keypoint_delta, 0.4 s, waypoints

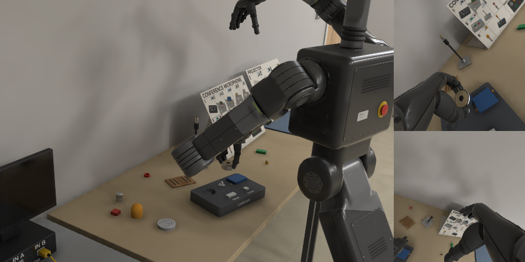R 175 226 1628, 0 100 -1, -65 0 76, 96, tips 15 -12 123, 21 106 124, 4 106 125, -13 107 122, -28 104 102. L 143 680 1500, 0 100 0, 64 0 -77, 41, tips 15 -18 124, 24 -75 126, 7 -74 125, -9 -41 57, -21 -40 52. Base. Camera 799, 2 35 94, 100 -5 0

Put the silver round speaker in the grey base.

R499500499501500500501500500 L438530431493499511509499486t501484497i499510499m500509498r499499499l500499499 B500500500
